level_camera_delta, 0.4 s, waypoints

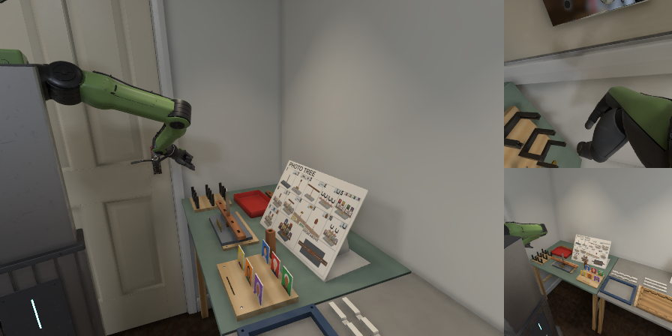R -316 367 1318, 69 70 16, -19 -3 98, 13, tips 15 27 124, 15 66 125, 7 43 74, -10 40 66. Base. Camera 558, -1 28 96, 100 3 0

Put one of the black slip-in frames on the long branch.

R495572504499495499500t500500500i500500500m500500500r500500500 B500500500
